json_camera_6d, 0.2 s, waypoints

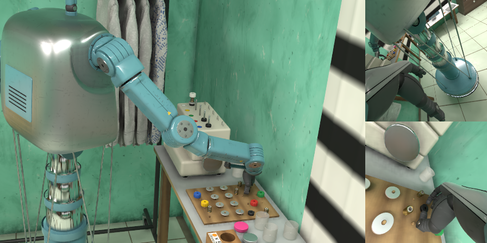R 236 252 1934, -6 92 40, 25 -37 89, 12, tips 17 27 106, 18 67 107, 6 43 73. L -517 34 2173, -13 88 45, -61 -43 67, 96, tips 15 12 123, 21 -106 124, 4 -106 125. Base. Camera 1752, 6 -92 -40
{"right": {"position": [0.236, 0.252, 1.934], "rotation": [-0.966, -0.154, 0.205, 0.249, -0.371, 0.895], "gripper": 0.012, "thumb": [0.017, 0.027, 0.106], "index": [0.018, 0.067, 0.107], "middle": [0.006, 0.043, 0.073]}, "left": {"position": [-0.517, 0.034, 2.173], "rotation": [-0.781, 0.188, -0.595, -0.611, -0.428, 0.666], "gripper": 0.096, "thumb": [0.015, 0.012, 0.123], "index": [0.021, -0.106, 0.124], "middle": [0.004, -0.106, 0.125]}, "base": [0.000, 0.000, 0.000]}

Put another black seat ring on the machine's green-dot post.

{"right": {"position": [0.236, 0.257, 1.937], "rotation": [-0.967, -0.153, 0.206, 0.249, -0.371, 0.894], "gripper": 0.011, "thumb": [0.017, 0.027, 0.106], "index": [0.018, 0.066, 0.107], "middle": [0.006, 0.044, 0.074]}, "left": {"position": [-0.517, 0.034, 2.173], "rotation": [-0.781, 0.189, -0.595, -0.611, -0.428, 0.666], "gripper": 0.096, "thumb": [0.015, 0.012, 0.123], "index": [0.021, -0.106, 0.124], "middle": [0.004, -0.106, 0.125]}, "base": [0.000, 0.000, 0.000]}
